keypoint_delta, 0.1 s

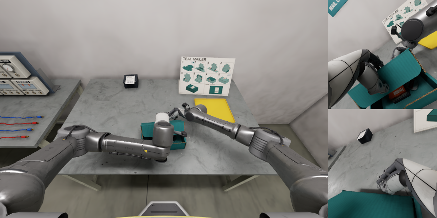R 17 708 523, -81 52 -27, -7 38 92, 0, tips 18 47 133, 26 57 136, 7 55 134, -11 45 65. L 3 601 394, -2 98 20, 7 20 -98, 48, tips 13 -18 134, 25 -82 135, 7 -82 134, -11 -79 131. Base. Head 0 49. Camera 778, 0 76 65, 100 0 0

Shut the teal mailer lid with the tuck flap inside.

R500500501t501501500i499498499m500500500r500500499 L501525471498496551500486519t499496500i499502500m500501500r500501500 B500500500 E500500
